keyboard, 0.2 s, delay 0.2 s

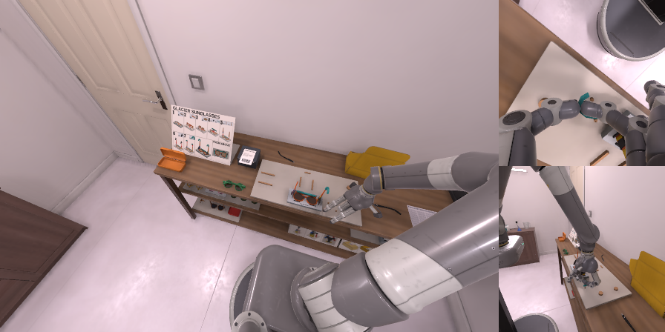R 480 798 341, -1 100 0, -95 -1 -31, 0, tips 0 -15 158, 30 100 175, 0 9 161, -30 100 175. Base. Camera 869, 0 80 61, 100 0 0

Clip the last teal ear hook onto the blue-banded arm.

> d10 f1 s7 e16 x1
